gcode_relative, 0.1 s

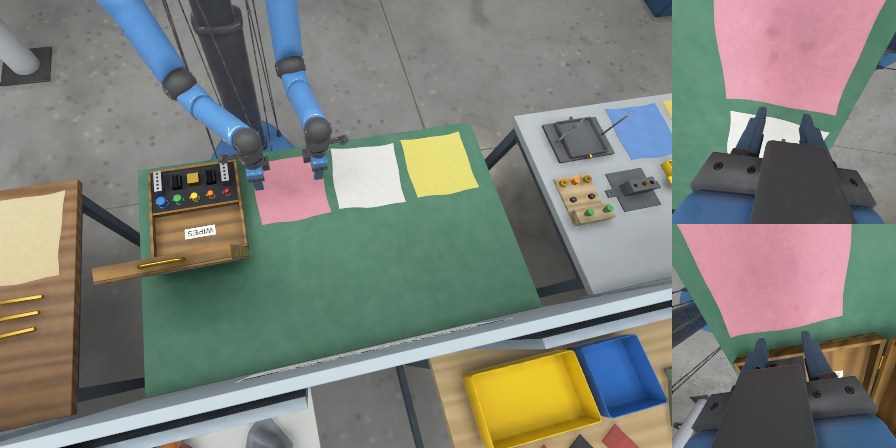R 482 56 107, 0 0 -100, 100 0 0, 49. L 476 255 109, 0 0 -100, -100 -1 0, 49. Base. Camera 1042 131 1166, -32 13 -94, 20 98 7

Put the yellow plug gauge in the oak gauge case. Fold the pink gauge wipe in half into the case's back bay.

G4 P0
